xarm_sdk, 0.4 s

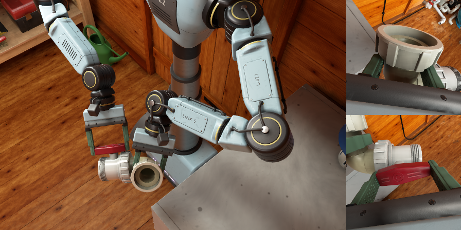R 449 173 140, 36 59 -72, 86 -50 2, 87. L 415 304 133, 60 37 -71, 66 -73 17, 59. Camera 614 664 1027, -35 -43 -83, -77 64 -1
right.set_servo_cartesian([448.7, 173.4, 140.2, 178.5, -44.0, 60.9])
right.set_gripper_position(675)
left.set_servo_cartesian([414.5, 304.4, 132.9, 166.7, -43.3, 51.1])
left.set_gripper_position(454)

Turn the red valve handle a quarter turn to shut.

right.set_servo_cartesian([448.4, 175.3, 142.5, 153.2, -35.7, 99.3])
right.set_gripper_position(599)
left.set_servo_cartesian([414.3, 304.5, 134.6, 167.6, -43.4, 49.4])
left.set_gripper_position(377)
